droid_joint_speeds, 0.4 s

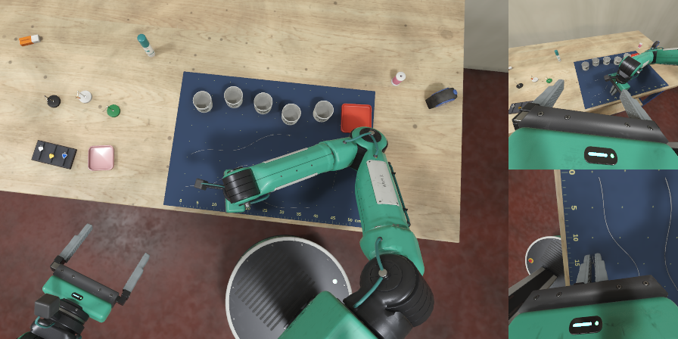R joints 39 41 -49 126 -124 100 18, 465 -160 14, 14 15 -98, 73 -68 0, 8. L joints 59 32 -27 124 -98 80 -5, 516 59 349, 31 -82 -49, -95 -27 -14, 110. Torso joints 633. Camera 355 -161 1005, 11 -10 -99, -72 -69 -1

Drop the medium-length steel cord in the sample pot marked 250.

[0.01, 0.00, 0.00, 0.01, 0.01, 0.02, 0.01, 0.95, 0.00, 0.00, 0.00, 0.00, 0.00, 0.00, 0.00, 0.00, 0.000]
